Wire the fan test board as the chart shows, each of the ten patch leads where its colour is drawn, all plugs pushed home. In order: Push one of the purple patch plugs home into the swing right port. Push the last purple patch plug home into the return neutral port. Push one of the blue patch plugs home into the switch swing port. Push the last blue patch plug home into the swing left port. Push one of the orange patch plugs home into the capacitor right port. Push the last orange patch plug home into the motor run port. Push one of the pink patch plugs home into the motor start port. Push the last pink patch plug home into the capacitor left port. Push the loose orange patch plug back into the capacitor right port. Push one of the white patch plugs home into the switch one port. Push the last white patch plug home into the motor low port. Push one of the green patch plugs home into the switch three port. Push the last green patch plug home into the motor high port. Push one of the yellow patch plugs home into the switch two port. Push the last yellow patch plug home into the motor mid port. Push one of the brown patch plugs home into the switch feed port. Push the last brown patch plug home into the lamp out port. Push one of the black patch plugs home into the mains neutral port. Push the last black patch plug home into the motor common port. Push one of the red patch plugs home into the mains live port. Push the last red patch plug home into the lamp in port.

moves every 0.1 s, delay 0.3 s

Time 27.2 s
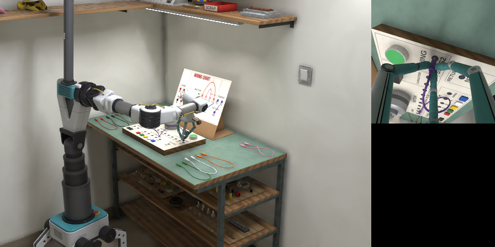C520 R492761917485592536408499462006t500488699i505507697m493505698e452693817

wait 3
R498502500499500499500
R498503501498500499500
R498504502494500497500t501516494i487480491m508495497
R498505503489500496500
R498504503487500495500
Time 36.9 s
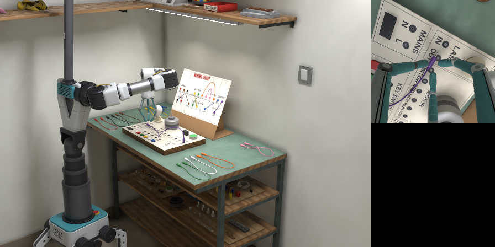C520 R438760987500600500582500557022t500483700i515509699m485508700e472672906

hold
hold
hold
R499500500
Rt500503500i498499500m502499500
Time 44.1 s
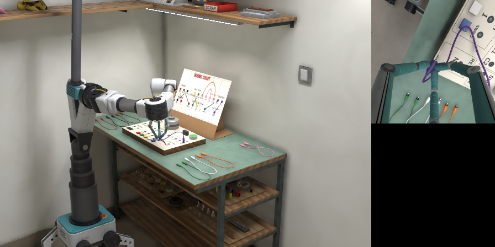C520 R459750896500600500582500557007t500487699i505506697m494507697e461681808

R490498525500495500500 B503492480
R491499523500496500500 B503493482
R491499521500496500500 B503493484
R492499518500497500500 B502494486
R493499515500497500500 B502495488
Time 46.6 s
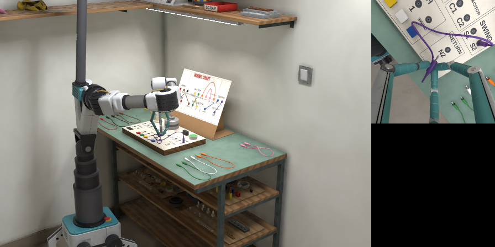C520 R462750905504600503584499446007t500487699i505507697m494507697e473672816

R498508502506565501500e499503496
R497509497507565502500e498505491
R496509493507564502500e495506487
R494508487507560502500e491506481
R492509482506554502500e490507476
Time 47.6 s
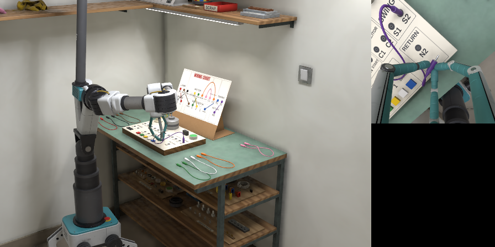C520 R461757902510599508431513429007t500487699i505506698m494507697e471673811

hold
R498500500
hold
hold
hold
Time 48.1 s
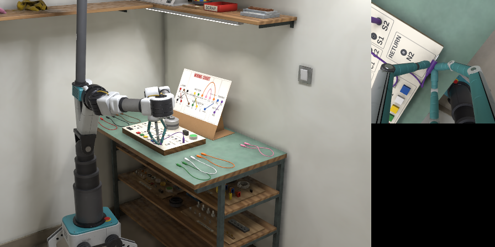C520 R459760896511599508421514440007t500487699i505506697m495507697e467676804

R498504501498501498500t500510497i495494498m504494498
R497509502495501496500t500508498i497495499m502495499
R496513503494502495500t500507498i499496499m500496500
R496514504493502494500t500506498i500496499m499497500
R495511504490503491500t500505498i500497499m499497500
R494507505486503488500t500505499i501498500m498497500e525486563
R495504506481504484500t500504499
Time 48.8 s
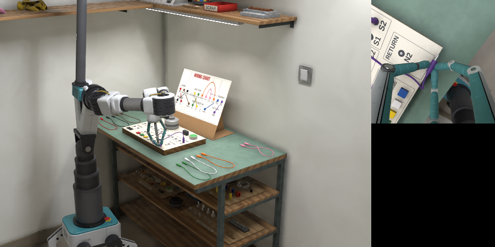C520 R459763896515599504421514440008t500487700i506507698m494507698e470676810

R495504507479504482500i502500501m498497500
R495504506477505480500i501500501
R495505507477505480500m497497500e506495609
R495505506477506480500e492490612
R495505506477506480500t500503500e479486612
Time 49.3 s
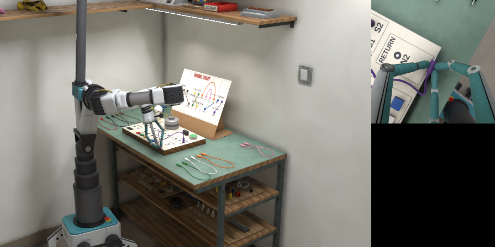C520 R458766897532593483421516441009t500486700i506506698m494508698e481670839

R496506505477506480500m498497501e470489606
R497506504478506480500t500502500i499498499m500498500e466500594
R498505504481505483500m502500500e468507574
R498504502486504487500m500499500e472507554
R498502501492503493500m499500500e482501531
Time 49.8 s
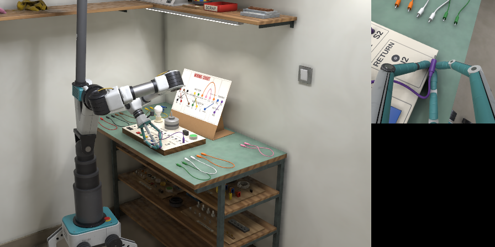C520 R458766898554569452422520441011t500487700i509508699m490506698e477667887

hold
R499499500499501499500
hold
hold
hold
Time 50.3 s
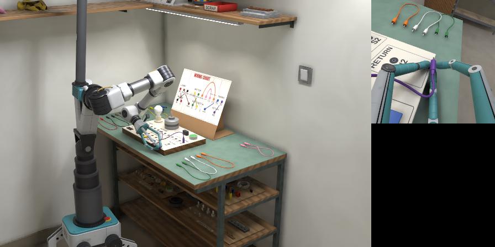C520 R458767898561548437422522441011t500487700i509508699m490506698e466668910

hold
R499500500
hold
hold
R498498500t500505498i492495497m505497498
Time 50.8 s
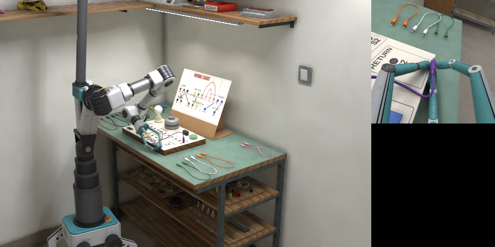C520 R458766897561548437422522441011t500487700i509508699m490506698e466668910

R498495500501500501500t500507498i490495496m507496498
R499488500504500503500
R500480500508500506500t500508497i490492495m507497497
R502469499514501511500t500509496i489490494m510496496
R504460499519502516500t500511496i487489494m512495495
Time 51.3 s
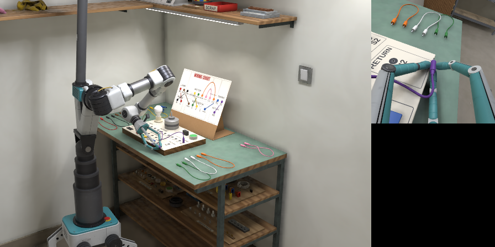C520 R458766897561548437422522441008t500488699i507508698m493504697e466668910

R507454499525503521500e515441387
R509452500529503523500t500513496i486487493m514494495e509453367
R513455502531503525500t500514495i484485492m516493494e503477355
R517461505531503526500t500511497i488487494m512496496e498506357
R523470508532504527500i489488494m511497496
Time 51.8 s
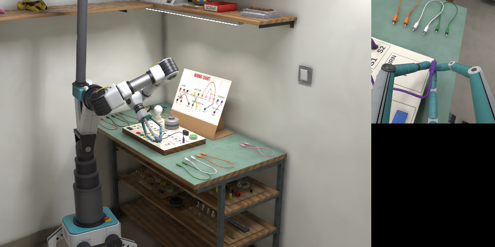C520 R458755898549570448417519447006t500489699i505508697m493504697e472650884

R529479511533505529500t500510497i490488495m510498497
R531492512532504528500
R530509512529504526500t500511496i489487494m511497496
R525523510524503521500t500512495i486486492m513496494
R517531507518503516500t500510496i489488494m510498496
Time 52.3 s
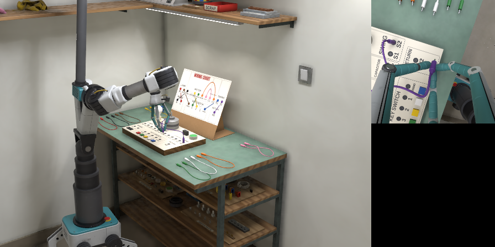C520 R464742903512598488409506458006t500489699i505508698m494504697e471651827

R510531504512502510500e494527479
R503526502506501505500i490487494e497516488
R500518501503500502500
R498510501
hold
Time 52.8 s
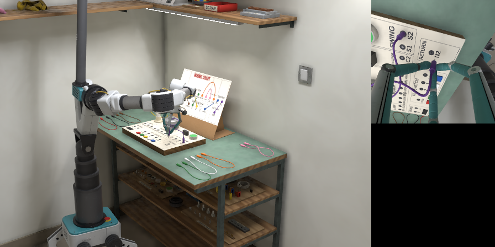C520 R472750909481596521408490462006t500489699i505508698m494504697e468672807

hold
hold
Rt500509497i489486494m510499497
hold
hold
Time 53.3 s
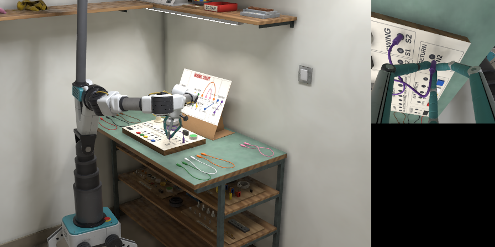C520 R473755909479595524408490462006t500489699i505508698m494504697e468674806

hold
hold
R498501502500500498500
R497504503500500497500i488487493m508497497
R495508506500500494500
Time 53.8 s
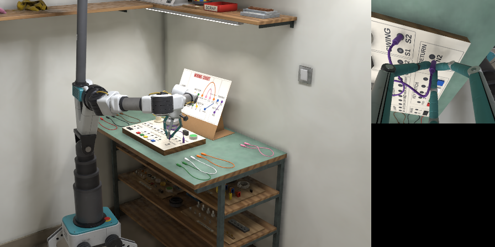C520 R473755909479595524408490462006t500489699i506507698m495505697e468674806

R494510507500500493500
R494510507500500494500
R495509505500500496500
R497507503
R497506501
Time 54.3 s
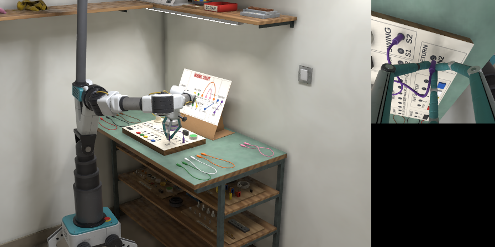C520 R472758910485596524408495462006t500488699i505507698m495505697e468674807

R498504501t501510497m507497497
R498503500
R499502500t501511497i487486493m508497497
Rt501513496i486485492m511496496
Rt501515495i484484491m513495495
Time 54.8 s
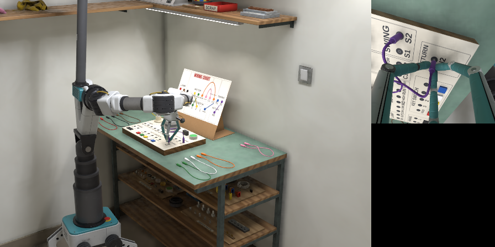C520 R471761912488596524408498462006t500488699i505507697m495505697e469674808

Rt501516494m514494494
Rt501515495i484483491
Rt501515495i485484492
R498502500t501515495i485483491m512494495
R498503500499500499500
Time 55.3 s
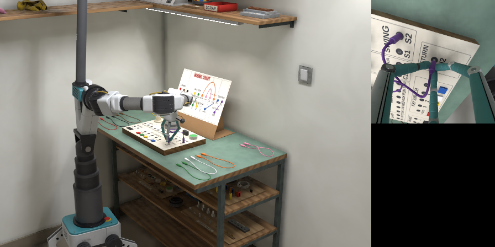C520 R471762912488596524408498462005t500489699i505507697m495505697e469674808

R498505501496500498500
R498506502493500497500
R497506502491500496500
R497503502491500496500
hold
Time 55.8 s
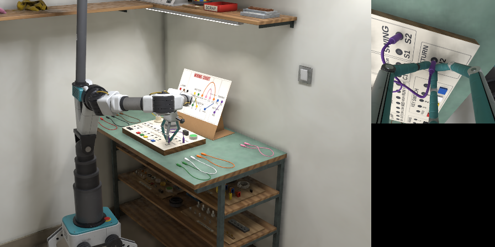C520 R471762912489597523407499462005t500489699i504507697m495505697e470674809

hold
R499503499
hold
hold
R499502499t500508498i492491496m506497498
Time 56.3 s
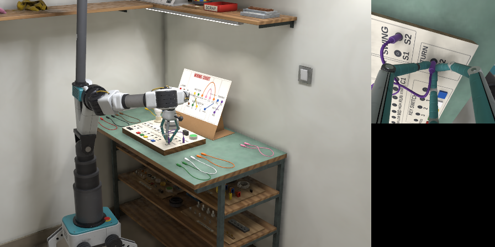C520 R471763912494599514407499462005t500489699i504507697m495505697e473670816

R499499499499501500500t500499500i500500501m500500501
R499494500495501498500i501500500m499500500
R499487502491500496500t500499500i501500500m499500500
R500481504489500495500m500500499e506476526
R500479504490500495500e504477524
R499485502493500496500
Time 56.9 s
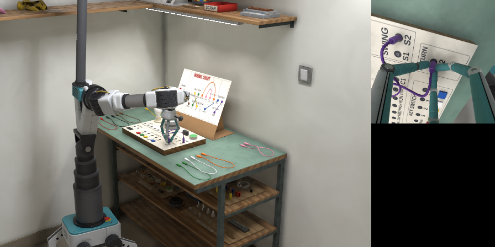C520 R471763911494599512407499463008t500487699i505508698m494505698e473670816

hold
Ri503499501m497501501
Rt500502500i504497502m497500502
Rt500504500i501497502m499499502
Rt500504500
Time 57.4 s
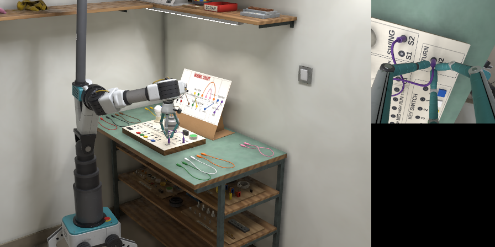C520 R472757912500600500407500463008t500487699i506508697m494505697e475662826

Rt500504500i496498500m503498500
Rt500504500i496497500m504498500
Rt500501500i500499500
Rt500502499i497498498m502499499
R499499500t500507497i491494496m508496496
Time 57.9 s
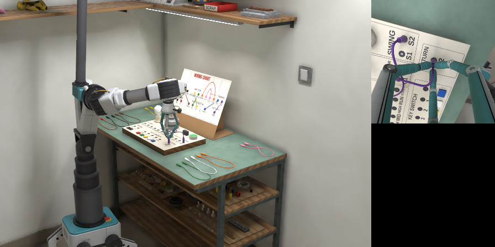C520 R472757912500600500407500463005t500491699i507505700m492504699e475662826

Rm507496497
R499501500
R499503500i492495497
R499506500
R499510500t500507498i491494497m508495497
R499513500t500508498i490494497m509495497
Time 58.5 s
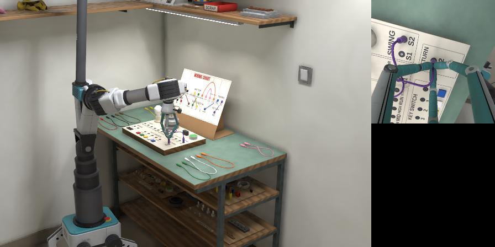C520 R472757911500600500407500462002t500492699i506504699m494504699e475662826

R499516500t500509497i489493496m510494496
R499516499
R500515499
R500513500
R500513500
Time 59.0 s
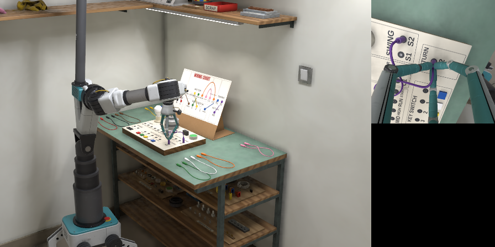C520 R472759912501600500407501462002t500493699i506504698m494504698e475663826

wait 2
R500510500t500507498i490493498m509494498
R500508500i491494498m508495498
R500503500
R500498499t500506498i492494498m507495498
R499494499t500501499i497497499m503498499
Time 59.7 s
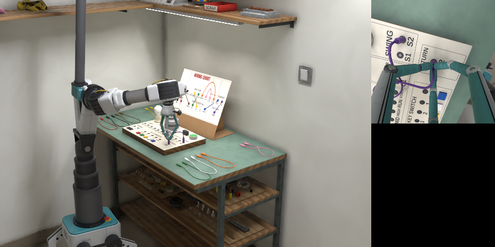C520 R472759912501600500407501463002t500493699i506505698m494504698e475664826

R499490497t500492500i506502500m495502500
R498486494t500486501i512505501m489506501
R497481489t500487501i512506501m489506500
R495476484
R495471481t500499500i502501500m498501500e486493473
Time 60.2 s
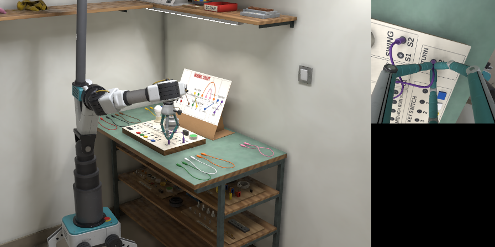C520 R472758911500600500407500462005t500491698i507505699m492505699e475663825

R495464480t500495500i505503500m495502500
R496458482
R496452487m497502500
R497450491
R498457496
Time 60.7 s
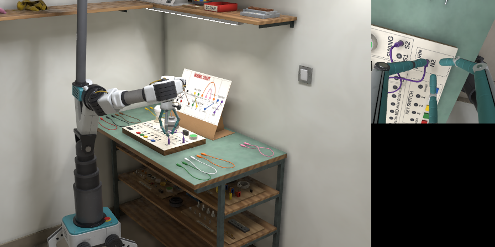C520 R471748904500600501407501463032t500477699i519511700m480511699e470660817

R498468499e494490497
R498483500
R499491501
hold
R499499501
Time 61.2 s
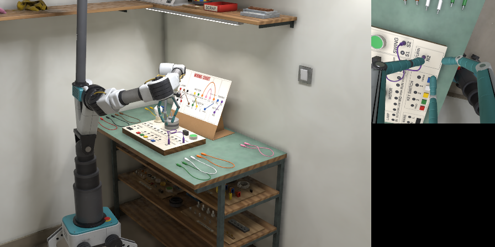C520 R471729900500600500407501462040t500474699i523513700m478513699e466656812

hold
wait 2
R499496500t500505500i495497500m504498500
R499492500
R499488501t500505500i495497500m504498500
R498487501t500505500i496498500m504498500
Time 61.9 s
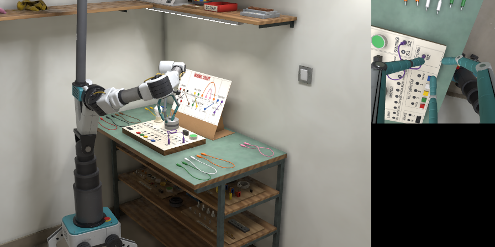C520 R471727900500600500407500462040t500474699i523513700m478513699e466655812

R498488501m504498500
R498489500t500504499i494497498m505497499
R499492500t500501500i499499500m501499500
hold
Rt500499501i502501501
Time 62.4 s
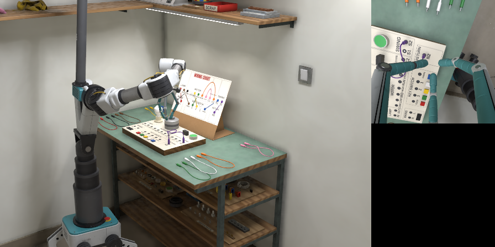C520 R471723900500600500407500463024t500482699i516509700m484510699e465654812

hold
hold
B500500502
B501500507
B502499516
B503499525
